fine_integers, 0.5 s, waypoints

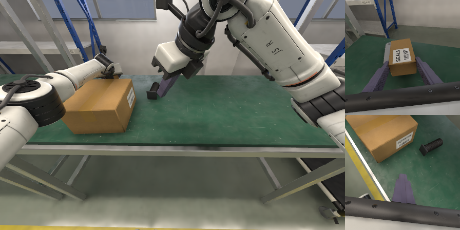R 478 39 168, 36 40 -84, 74 -67 0, 0. L 850 391 58, 76 37 -54, 43 -90 0, 73. Camera 154 1 359, 75 1 -67, 1 -100 0
47778,3875,16824,-25665,-11421,-7585,0,84997,39137,5850,-25186,-5694,-13738,7331

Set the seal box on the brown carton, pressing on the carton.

47759,3859,16841,-25665,-11418,-7590,0,83533,41861,6354,-24959,-6690,-13092,6424
